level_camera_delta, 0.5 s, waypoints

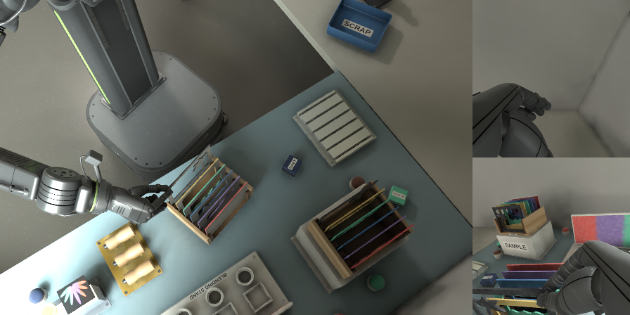R -152 878 259, 59 61 53, 67 -1 -74, 0, tips 13 34 105, 14 45 106, 5 36 57, -8 34 51, -18 34 46. L 216 616 662, 46 50 -73, -85 2 -52, 81, tips 13 10 103, 18 -89 104, 3 -89 105, -11 -90 102, -24 -88 86. Base. Camera 1030, -1 94 35, 100 1 0

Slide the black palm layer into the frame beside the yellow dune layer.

R502501503494500505500t501507498i501492497m500500501r500499501l500500500 L500500500500500500500 B500500500
